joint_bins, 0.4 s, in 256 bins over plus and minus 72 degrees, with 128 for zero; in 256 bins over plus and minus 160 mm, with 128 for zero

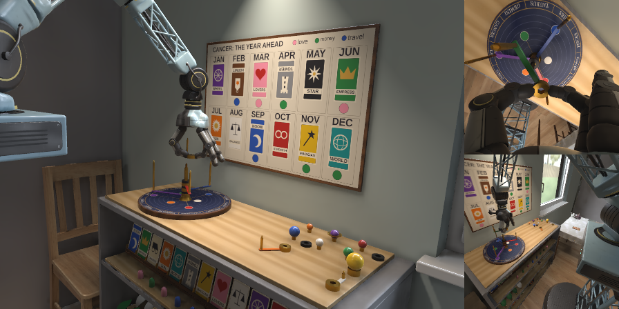R joints -28 46 -31 102 35 41 42, 730 62 1077, 1 1 -100, 42 -91 0, 22, tips 0 -25 157, 30 106 171, 0 21 159, -30 97 176. Torso joints 716. Camera -181 -782 1301, 80 58 -16, 59 -80 5

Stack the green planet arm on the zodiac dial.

124 130 127 125 129 130 137 13 128 128 128 128 128 128 128 128 128 128 128 128 128
